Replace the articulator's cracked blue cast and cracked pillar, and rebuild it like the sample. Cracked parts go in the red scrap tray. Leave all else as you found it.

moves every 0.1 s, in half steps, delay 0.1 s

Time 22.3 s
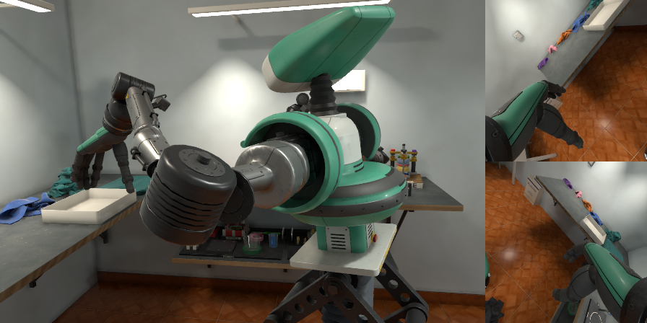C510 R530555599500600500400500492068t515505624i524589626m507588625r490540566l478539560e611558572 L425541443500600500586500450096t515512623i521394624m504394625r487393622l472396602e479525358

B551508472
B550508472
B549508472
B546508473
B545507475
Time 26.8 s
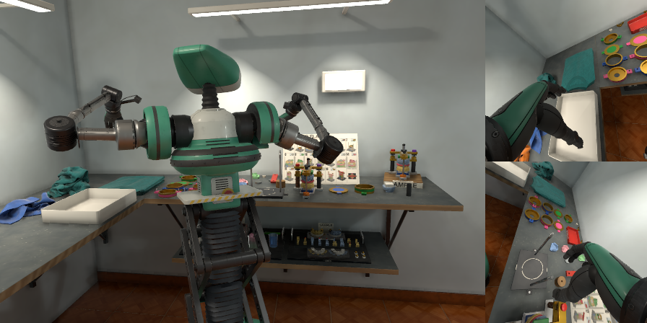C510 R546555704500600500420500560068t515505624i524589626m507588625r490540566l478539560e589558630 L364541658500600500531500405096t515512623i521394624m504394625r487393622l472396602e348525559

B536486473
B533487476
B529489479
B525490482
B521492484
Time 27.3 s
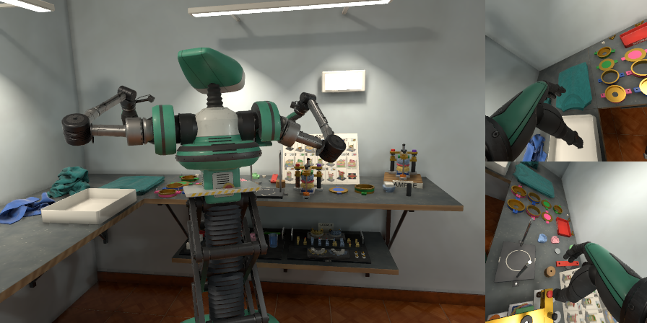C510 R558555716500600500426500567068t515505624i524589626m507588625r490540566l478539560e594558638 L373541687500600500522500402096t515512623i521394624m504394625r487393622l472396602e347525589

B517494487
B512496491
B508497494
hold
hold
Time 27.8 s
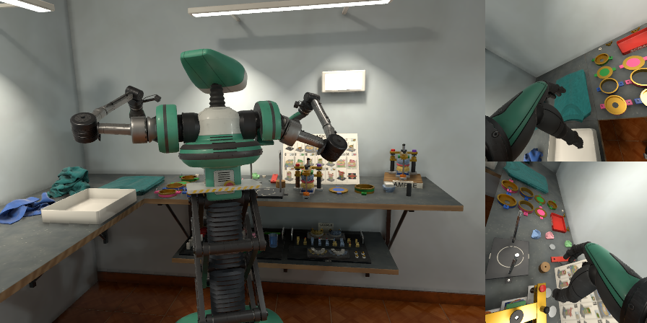C510 R564555721500600500429500570068t515505624i524589626m507588625r490540566l478539560e596558642 L377541699500600500518500402096t515512623i521394624m504394625r487393622l472396602e348525603

hold
hold
hold
hold
B500498498
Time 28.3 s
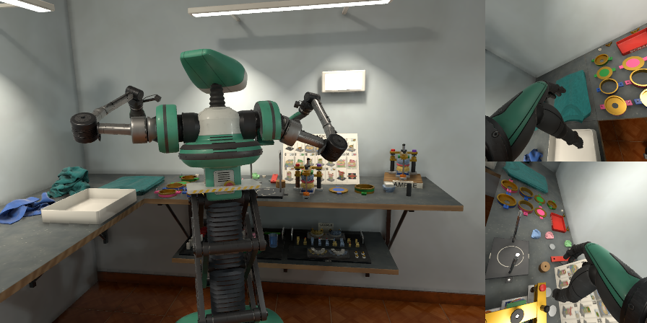C510 R564555721500600500429500570068t515505624i524589626m507588625r490540566l478539560e596558642 L377541699500600500518500402096t515512623i521394624m504394625r487393622l472396602e348525603

B498492492
B497485485
B497485485
hold
hold
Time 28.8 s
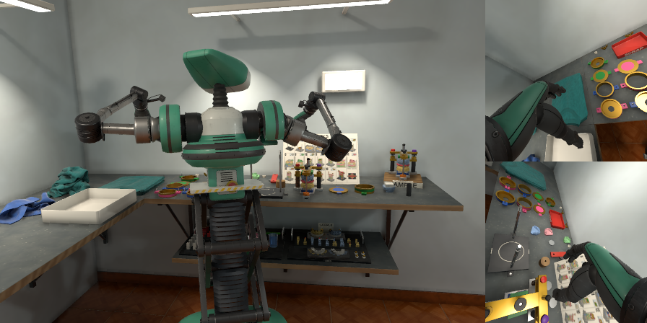C510 R572555718500600500431500573068t515505624i524589626m507588625r490540566l478539560e602558638 L385541702500600500515500401096t515512623i521394624m504394625r487393622l472396602e352525607

hold
hold
hold
hold
hold
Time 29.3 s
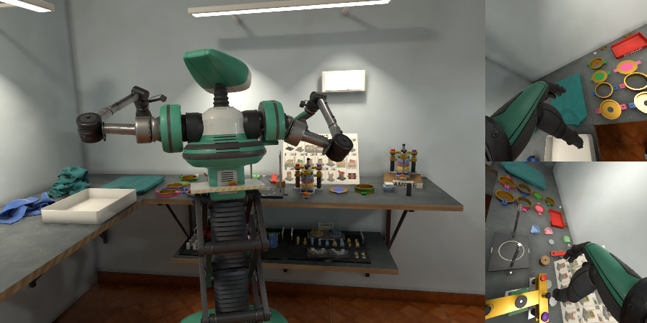C510 R571555718500600500431500573068t515505624i524589626m507588625r490540566l478539560e602558638 L384542702500600500515500401096t515512623i521394624m504394625r487393622l472396602e352525608

hold
hold
hold
R503510493500492500500t500499500i500501500m500501500
R509526484500484500500t500493500i500507500m500507500
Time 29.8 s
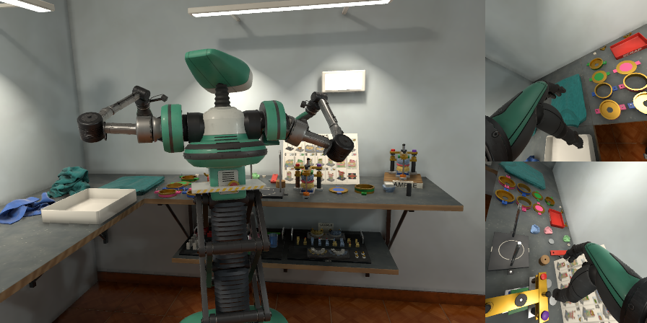C510 R572555718500600500431500573068t515505624i524589626m507588625r490540566l478539560e602558638 L385541702500600500515500401096t515512623i521394624m504394625r487393622l472396602e353525608

R514548471500470500500t500488500i500512500m500512500
R517566459500458500500t500484499i500514499m500516500
R519584449500448500500i500510499e483530458
R519590447498444499500e491512449
R519584454498450499500e499494450
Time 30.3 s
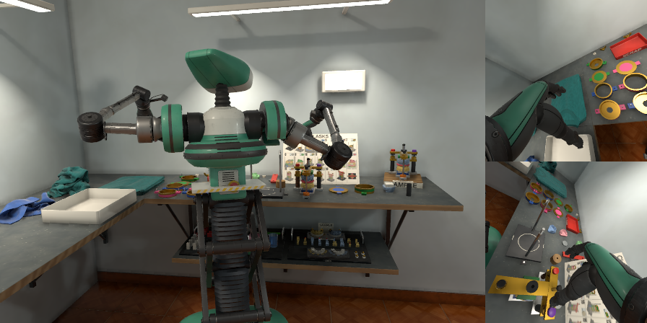C510 R576568710500600501414500550096t515489624i524604625m507604625r490540566l478539560e598566631 L385541703500600500515500401096t515512623i521394624m504394625r487393622l472396602e353525608

R516570466500462500500e500490463
R510550480500478500500
R503530493
R501514498
hold
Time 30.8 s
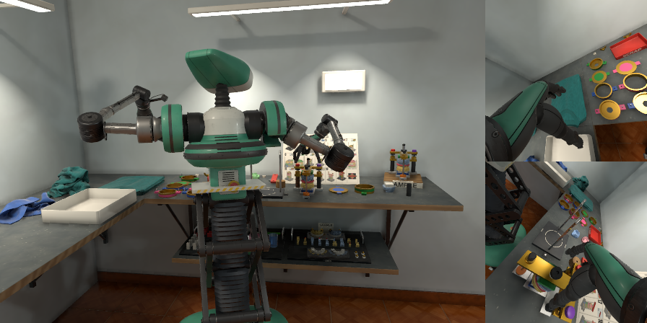C510 R579584702500600500403500524096t515488623i524604625m507606625r490540566l478539560e598565623 L385541702500600500515500401096t515512623i521394624m504394625r487393622l472396602e353525608

hold
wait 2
R499512502t500507501i500498500m500497500
R498528504501500503500t500513501i500492500m500491500
R499544502t500514501i500490500m500488500
R499548502t500506500i500492499m500488500
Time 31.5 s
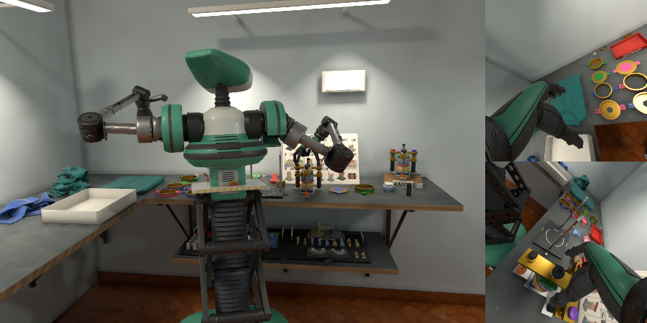C510 R579588702500600500403499524092t515494624i523600626m507602625r490540566l478539560e597566622 L385541702500600500515500401096t515512623i521394624m504394625r487393622l472396602e353525608

R499540502t499504500i500498499m500495500
R500526500t499503500
R500512500t500502500i500498500m500498500
hold
hold
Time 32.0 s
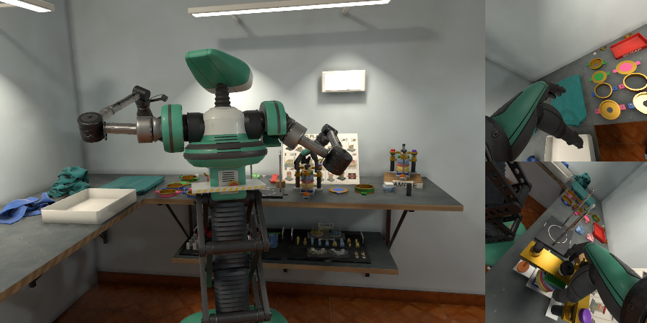C510 R579596703499600500403499524073t515504624i523593625m507592625r490540566l478539560e595568621 L385541702500600500515500401096t515512623i521394624m504394625r487393622l472396602e353525608

hold
Rt500503500i500497500m500497500
Rt500509500i500491500m500492500
Rt500512500i500488500m500488500
Rt500512500i500488500m500488500
Rt500502500i501500500m499500500
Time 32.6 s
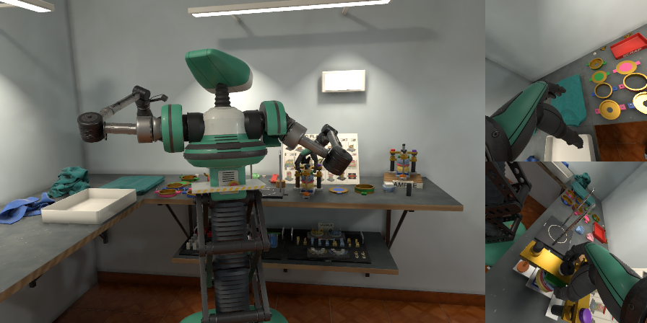C510 R579596703499600500403499524055t515511624i523581625m507581625r490540566l478539560e595568621 L385541702500600500515500401096t515512623i521394624m504394625r487393622l472396602e353525608

Rt501517498i500495499m499496498r500501498l501500498
Rt502532493i499487498m499488496r500500497
Rt503539490i498482497m500483495l501500497
Ri498481497m500483496r500500497
Rt503540489i498477496m500479495r500500497l500500498
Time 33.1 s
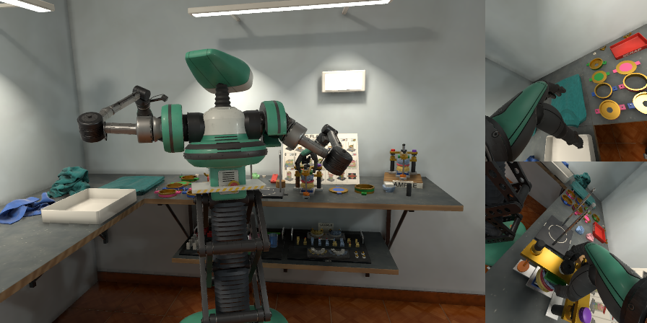C510 R579596703499600500403499524052t516514624i524581625m506581625r490540563l479539557e595568621 L385541702500600500515500401096t515512623i521394624m504394625r487393622l472396602e353525608

Rr500500497l500500498
Rt503540488r500500497l500500498
Ri498479496r500500497l501501498
hold
Rr500501498l500501498
hold
R500494500
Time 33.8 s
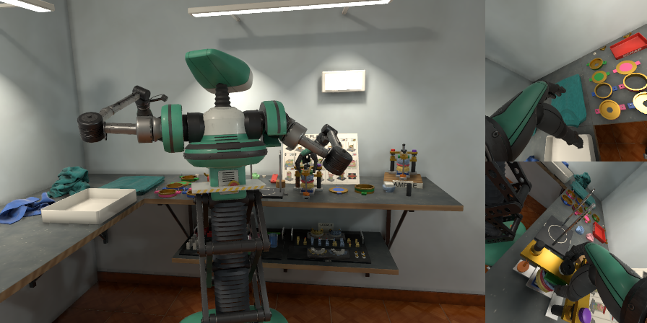C510 R579596703499600500403499524051t516513625i523580625m507580625r491540558l479541553e595568621 L385541702500600500515500401096t515512623i521394624m504394625r487393622l472396602e353525608

R500486500r499501499l500501498
R500472500
R501460498
R510458496500504500500r500501499
R527466487500512500500
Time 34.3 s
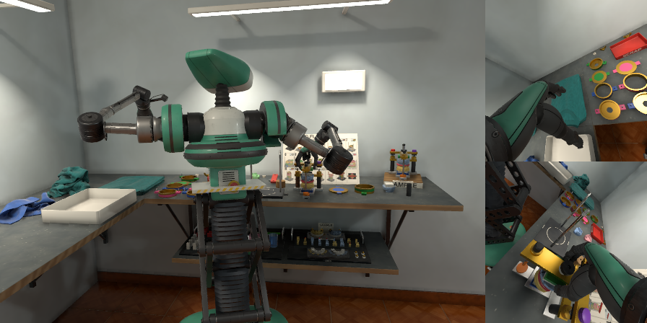C510 R579591702499600500403499524051t515513625i523580625m507580625r490542557l478542551e596568622 L385541703500600500515500401096t515512623i521394624m504394625r487393622l472396602e353525608

R553478476500524500500e493502475
R582492463498536499500e487504458
R605502455498544499500e489490443
R617508451498550499500e486490445
R623510449501552498500e484496455
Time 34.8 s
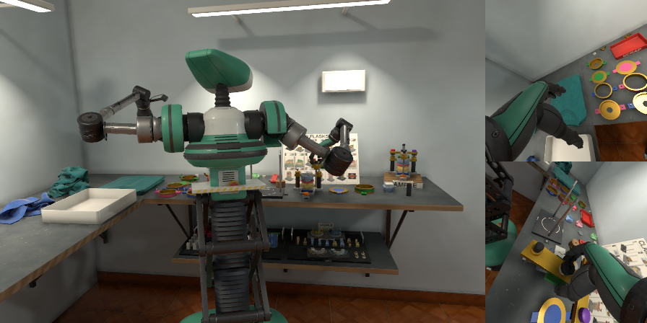C510 R598588695499600500413499550051t515513625i523580625m507580625r490542556l478542551e594568614 L385541703500600500515500401096t515512623i521394624m504394625r487393622l472396602e353525608

R623514447501554498500e483504467
R623516447501554498500e488502476
R623516449498552499500
R623518449500552500500
R623518449500552500500
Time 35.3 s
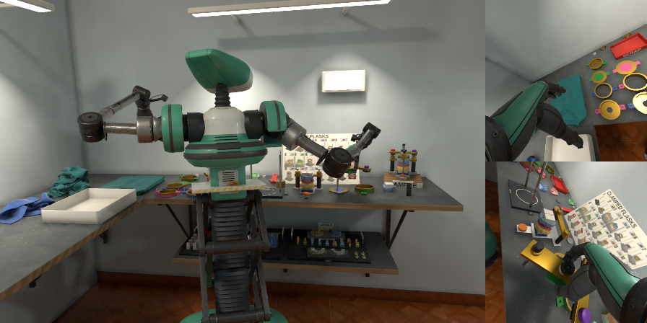C510 R629593682499600500445499583051t515513625i523580625m507580625r490542556l478542551e591567606 L385541702500600500515500401096t515512623i521394624m504394625r487393622l472396602e353525608

R618518449501552498500
R610516454499548497500
R589512463499538497500
R564508476501526498500
R536502487501516498500
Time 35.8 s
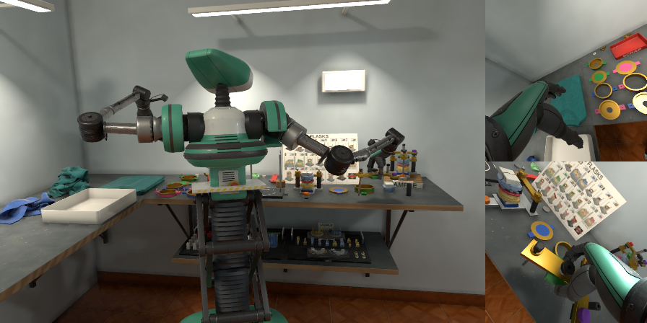C510 R656598671499600501481499598051t515513625i523580625m507580625r490542556l478542551e593565608 L385541702500600500515500401096t515512623i521394624m504394625r487393622l472396602e353525608

R515498495
R502496501499502497500
hold
hold
R500496500
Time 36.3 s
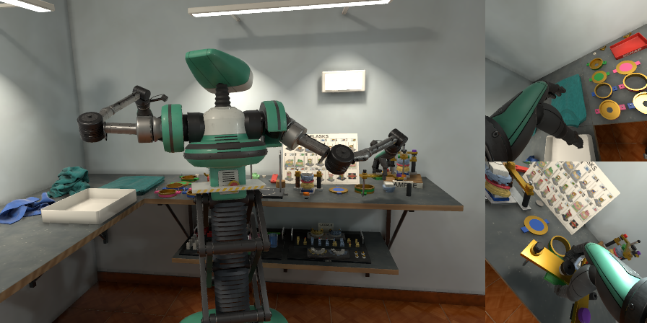C510 R659598670500600501486499599051t515513625i523580625m507580625r490542556l478542551e594565609 L385541702500600500515500401096t515512623i521394624m504394625r487393622l472396602e353525608

hold
R500502500
R498512499
R496530500
R496544500
R496554500e490514498
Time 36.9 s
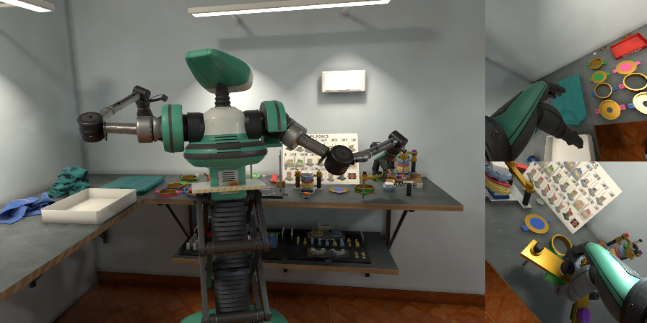C510 R659602670500600501486499599051t515513625i523580625m507580625r490542556l478542551e593566609 L385541702500600500515500401096t515512623i521394624m504394625r487393622l472396602e353525608

R494558498e488514497
R493558497e487516499
R494556500e488518504
R494550500e490516504
R496542500e492514503
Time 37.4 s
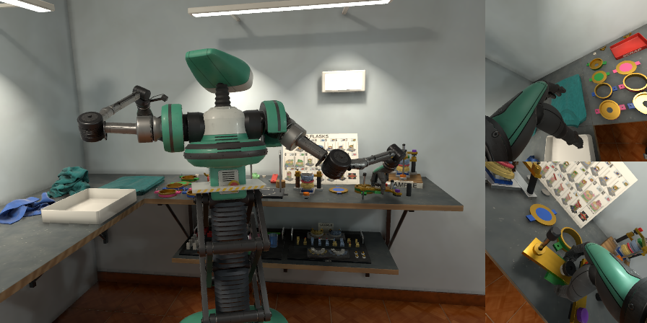C510 R658617670500600501486499599051t515513625i523580625m507580625r490542556l478542551e591570609 L385541702500600500515500401096t515512623i521394624m504394625r487393622l472396602e353525608

R497526501
R498514499
R500502500
Rt502541487i499479496r500501499
hold
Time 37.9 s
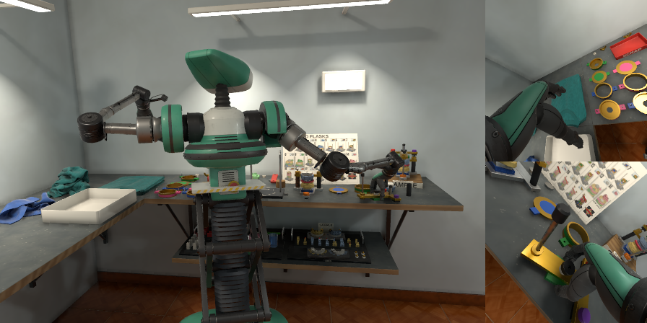C510 R657623670500600500486500599051t515513625i523580625m507580625r490542556l478542551e590572610 L385541702500600500515500401096t515512623i521394624m504394625r487393622l472396602e353525608

hold
hold
R500502500t501531493i498484498m499485496
Rt500511499i499495500m500495499
R500500500t500499500i500501500m500501500
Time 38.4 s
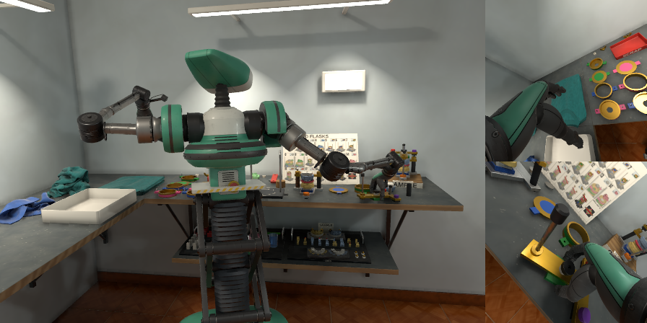C510 R657623670500600500486500599052t515513624i524580625m507580625r490543556l478542551e590572610 L385541702500600500515500401096t515512623i521394624m504394625r487393622l472396602e353525608

Rt500499500
Rt500498500i500502500m500501500
Rt500498500i500502500m500502500
R500492500t500494500i500505500m500505500r500499501l500499501
R500482500t500488500i500510500m500511500r500499502
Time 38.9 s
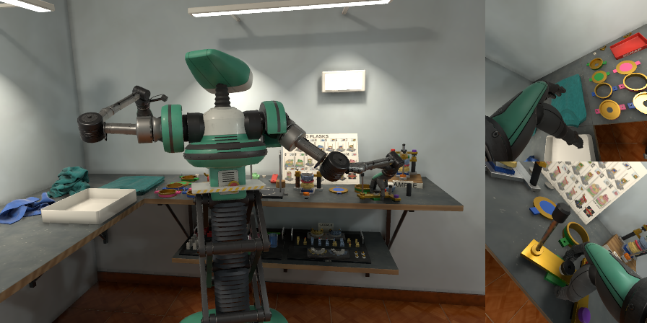C510 R657623670500600501486499599058t515511624i524583625m507583625r490543556l478542551e590572610 L385541702500600500515500401096t515512623i521394624m504394625r487393622l472396602e353525608

R500464500t500485500i500514500m500514500r500499505l501498505
R498450499t500485500i500516500m500517500r500499504l500499504
R493432501500494500500i500509500r500499507l501498504
R484422507500484500500i500504500m500505500l500499505
R467414512498466499500r500499505
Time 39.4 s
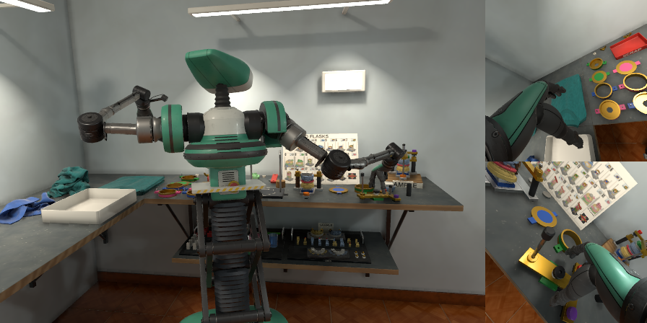C510 R656611670500600501484499599096t515491624i524602626m507603626r490541562l478539556e590570608 L385541702500600500515500401096t515512623i521394624m504394625r487393622l472396602e353525608

R449414520498448499500r500500502
R430414528498430499500r500500501
R417418533499416502500
R409432536499406502500e533450520
R404452538499402502500e534446523
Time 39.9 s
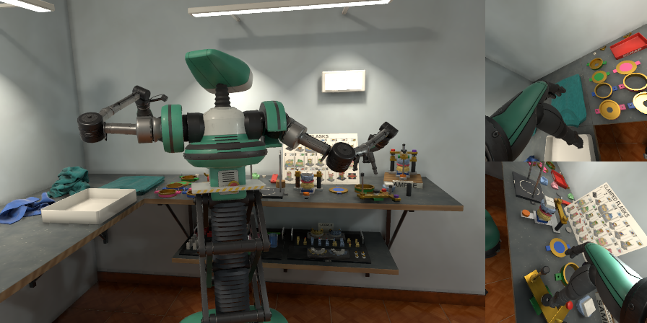C510 R641590676501600500435500576096t515491624i524602626m507603626r490540566l478539559e596563610 L385541702500600500515500401096t515512623i521394624m504394625r487393622l472396602e353525608

R400474539499398502500e527458528
R399488541500398500500e525468538
R399498541500396500500e526458541
R398504542499396502500e526454547
R396504542499396502500e525452556
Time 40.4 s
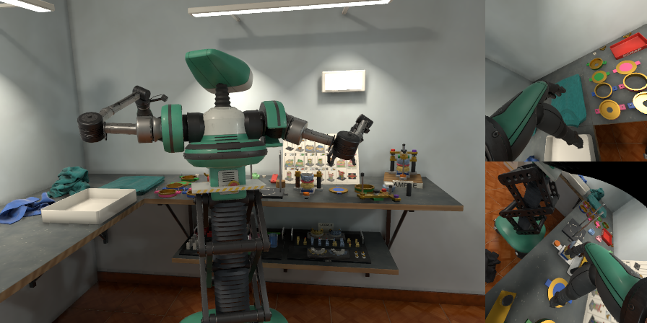C510 R616585686501600500400501497096t515491624i524602626m507603626r490540566l478539559e602552617 L385541702500600500515500401096t515512623i521394624m504394625r487393622l472396602e353525608

R397506540499396502500e524444564
R397504540499396502500e520442573
R399504541499398502500e513444583
R407504537499408502500
R418504531499420502500
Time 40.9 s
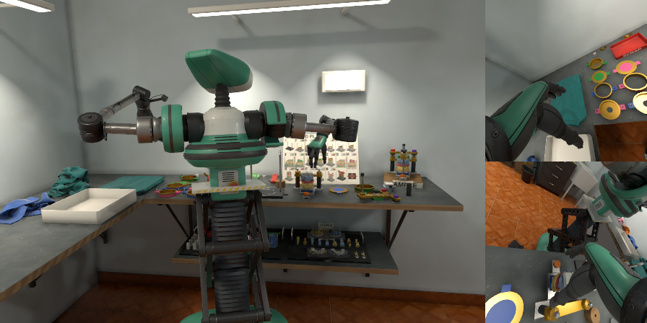C510 R590586695501600500440500420096t515491624i524602626m507603626r490540566l478539559e607538634 L385541702500600500515500401096t515512623i521394624m504394625r487393622l472396602e353525608

R439502522499440502500
R462500514502460501500
R482500508502480501500
hold
hold
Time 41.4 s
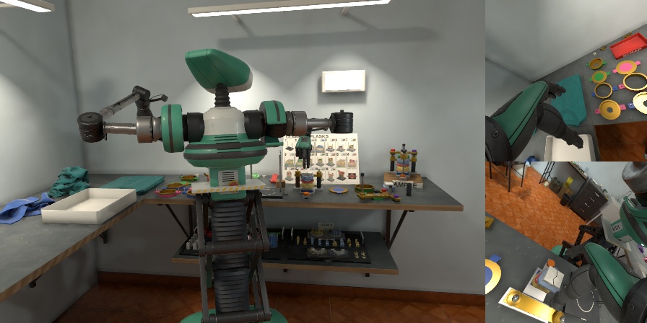C510 R578587700500600500476500403096t515491624i524602626m507603626r490540566l478539559e607532648 L385541703500600500515500401096t515512623i521394624m504394625r487393622l472396602e353525608

hold
hold
R500512500t500504501i500499500m500498500
R500528500t500510501i500494500m500493500
R500544500t500513501i500491500m500489500
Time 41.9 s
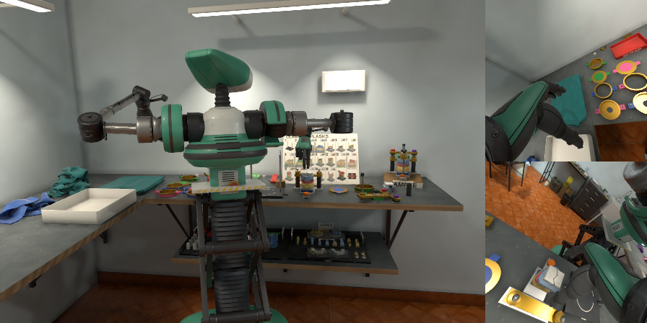C510 R578588700500600500476500403093t515493624i524600626m507602626r490540566l478539559e606532648 L385541702500600500515500401096t515512623i521394624m504394625r487393622l472396602e353525608

R499550502500502500500t500510500m500489500
R498540499t500508499i500492499m500489500
R498526499t500508499i500490499m500488499
R500512500t500510500i500490500m500488500
Rt500511500i500488500m500488500
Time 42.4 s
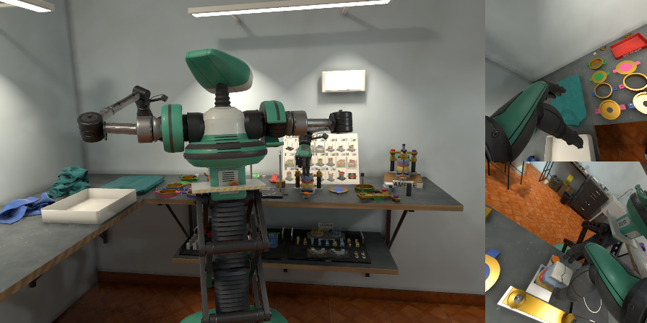C510 R578598700500600500475500403061t515509624i524586625m507584625r490540566l478539559e606532649 L385541703500600500515500401096t515512623i521394624m504394625r487393622l472396602e353525608

Rt500511500i500488500m500488500
Rt500509500i500488500m500488500
Rt500509500i500488500m500501500
Rt500505499i499499499m500496498
Rt501513497i499497498m499493496r500500497l501501498
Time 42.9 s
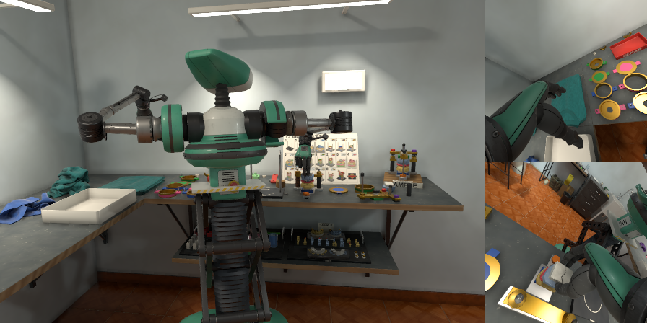C510 R578598700500600500475500403039t515519625i524570626m507574626r490540566l478539559e606532649 L385541702500600500515500401096t515512623i521394624m504394625r487393622l472396602e353525608

Rt502518495i499495498m499488496
Rt501509498i499495499m500495499l501501497
Rt500511498i499491499m500492499r500500497
Rl500500498
R500494500t500512497m500491498r500500497l500500498
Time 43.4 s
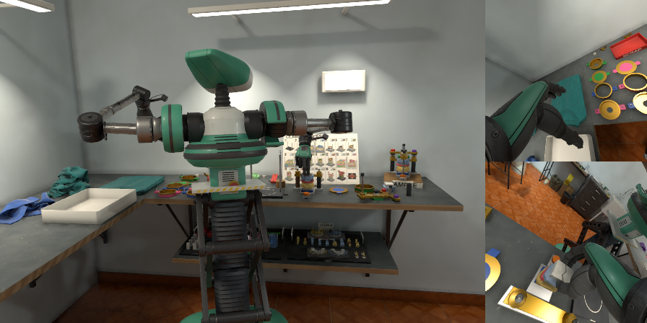C510 R578598700500600500475500403033t516522624i523570625m506570625r490541562l479540556e606532649 L385541702500600500515500401096t515512623i521394624m504394625r487393622l472396602e353525608

R500488500t500514497r500500497l500500498
R500480500
R498470499500504500500m499493498r500501497l500501498
R501458498500512500500
R501450498500524500500t501517497m499492498l500501498
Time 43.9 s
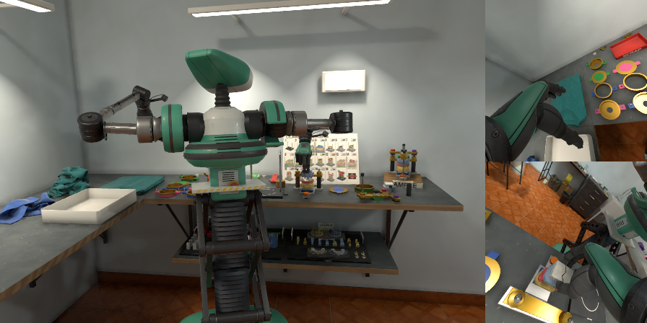C510 R578594700500600500473500404033t515521624i523569625m506569625r491541558l479540553e606532649 L385541703500600500515500401096t515512623i521394624m504394625r487393622l472396602e353525608

R501446498500534500500t501519496i500492498m500491497r499501499l500501498e500514478
R500446500500540500500t501521495i500491498m500490497r499501499e501518481
R500452500500538500500
R501466498498528499500r500501499
R501480498500518500500
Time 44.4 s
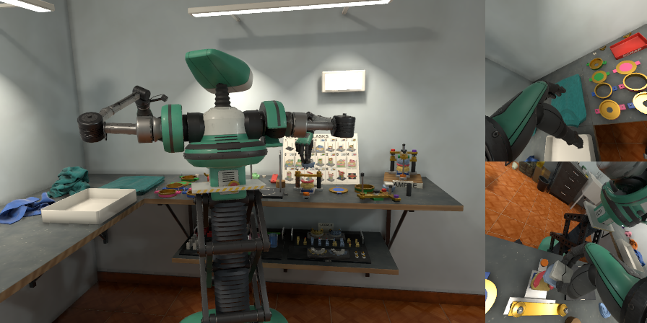C510 R578581700500600500446500416033t515521624i524569625m506569625r490542556l478542551e607535644 L385541702500600500515500401096t515512623i521394624m504394625r487393622l472396602e353525608

R500490500
hold
hold
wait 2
R497500501
R495500502
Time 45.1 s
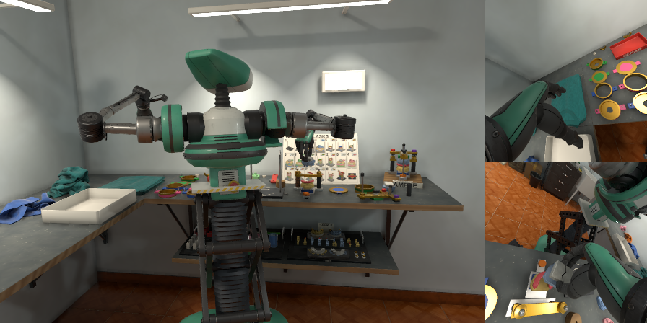C510 R578579700500600500442500419033t515521624i524569625m506569625r490543556l478542551e607536642 L385541703500600500515500401096t515512623i521394624m504394625r487393622l472396602e353525608

R494500504
R494500504
R492500503
R490500504e497502512
R486500507e497504514
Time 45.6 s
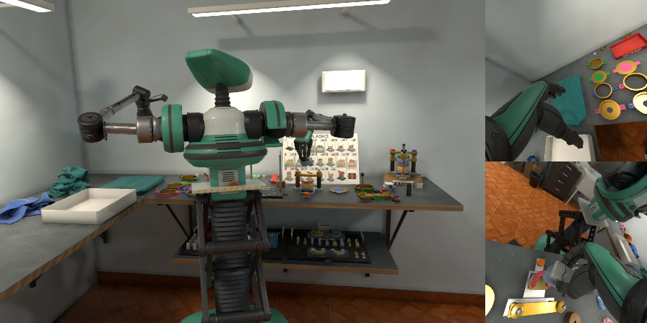C510 R577580701500600500442500419033t515521624i524569625m506569625r490543556l478542551e607536644 L385541703500600500515500401096t515512623i521394624m504394625r487393622l472396602e353525608

R485498509e497506514
R485498511e497502514
R483500510499500502500m500489496e498496514
R483498510e498492516
R483498510e497494514
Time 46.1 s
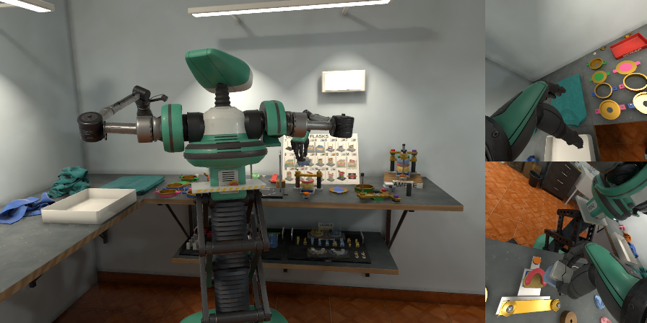C510 R573580703500600500442500419033t515521624i524569625m507569625r490543556l478542551e606536647 L385541702500600500515500401096t515512623i521394624m504394625r487393622l472396602e353525608

R483494510e497494512
R485494511500502500500e497488512
R485496509e497486512
R487494510500504500500e496484509
R487492510e500480506
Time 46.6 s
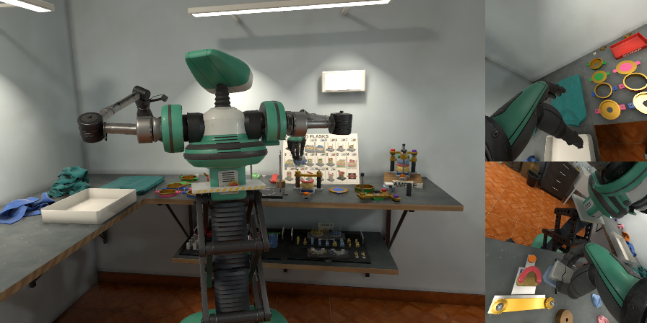C510 R569579705500600499441499419033t515521624i524569625m507569625r490543556l478542551e606533650 L385541702500600500515500401096t515512623i521394624m504394625r487393622l472396602e353525608

R492492510502504501500e499472508
R496496505500504500500e499484502
R496494505500506500500
R496494505500508500500
R497488507502510501500e500518500
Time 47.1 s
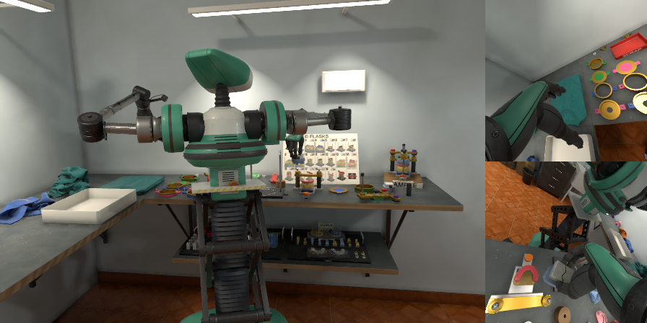C510 R567578707500600500438500422033t515521624i524569625m507569625r490543556l478542551e606528652 L385541702500600500515500401096t515512623i521394624m504394625r487393622l472396602e353525608

R500490504502510501500e501514498 Le500500500
R506492502500510500500
R508490501500512500500e497546497
R507496499500514500500
R506496500500514500500
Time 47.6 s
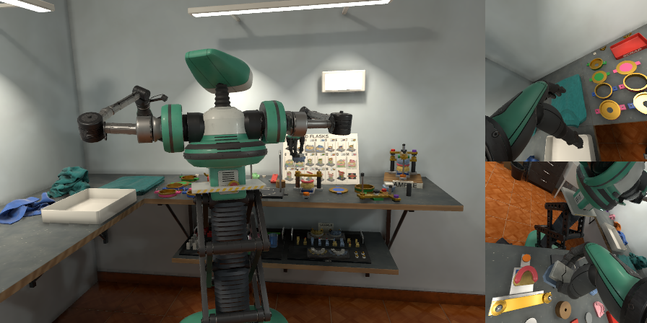C510 R568576708500600500430500428033t515521624i524569625m507569625r490543556l478542551e606533651 L385541702500600500515500401096t515512623i521394624m504394625r487393622l472396602e353525608

R509494499498514499500e489562500
R510496497500514500500
R508498497500514500500
R509500493498514499500t502520495m499488495
R509500495500516500500
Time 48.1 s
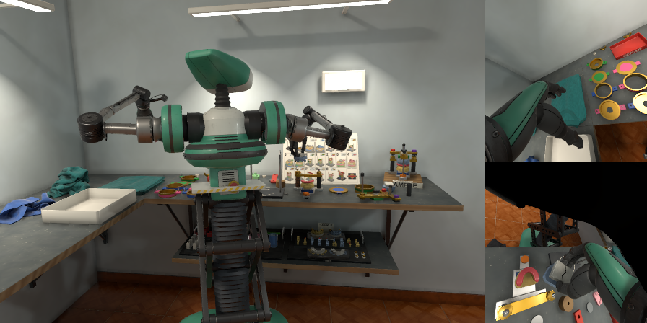C510 R570575708500600500422499438033t515521624i524569625m507569625r490543556l478542551e604548650 L385541703500600500515500401096t515512623i521394624m504394625r487393622l472396602e353525608

R506502496501514498500
R505502498501514498500
R503502497500512500500
R502504496500512500500
R500504496500510500500
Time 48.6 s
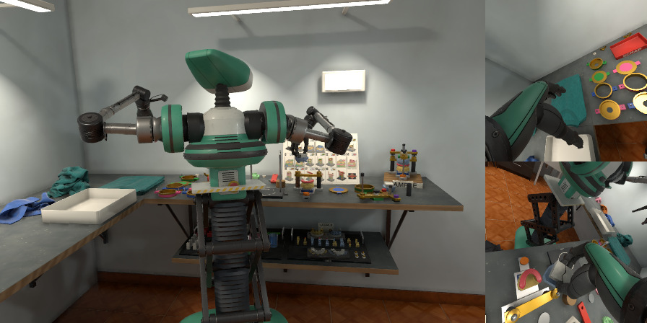C510 R571576707500600500415500448033t515521624i524569625m507569625r490543556l478542551e603552647 L385541703500600500515500401096t515512623i521394624m504394625r487393622l472396602e353525608

R499504497500510500500
R499504497500510500500
R499506497500508500500
R498504499500506500500
R498504499500506500500
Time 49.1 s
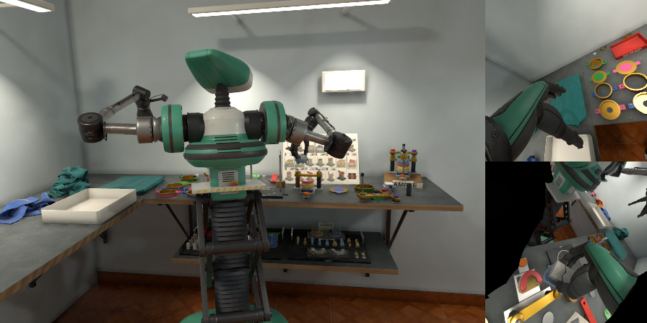C510 R571577706500600500411500455033t515521624i524569625m507569625r490543556l478542551e602556645 L385541702500600500515500401096t515512623i521394624m504394625r487393622l472396602e353525608

R496502498
R496502498500504500500
hold
R498500499500502500500
R500500500
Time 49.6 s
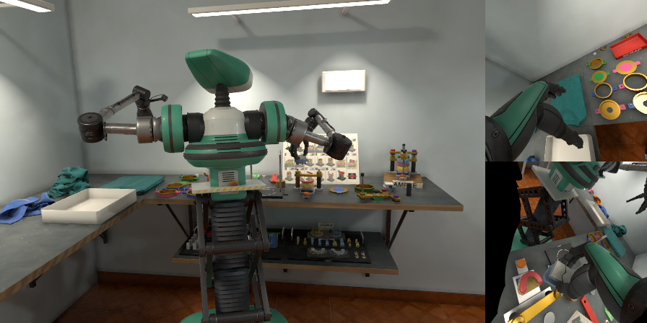C510 R570578706500600500409500458033t515521624i524569625m507569625r490543556l478542551e602557644 L385541702500600500515500401096t515512623i521394624m504394625r487393622l472396602e353525608

R500500500
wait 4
R503498499
hold
hold
hold
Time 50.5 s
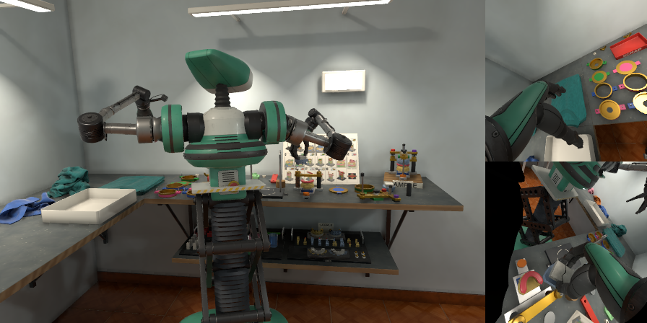C510 R571578706500600500409500458033t515521624i524569625m507569625r490543556l478542551e602557644 L385541702500600500515500401096t515512623i521394624m504394625r487393622l472396602e353525608

R487500510500508500500e506484500
R473500524500516500500
R449498544500530500500
R431498562500540500500
R419498571500546500500
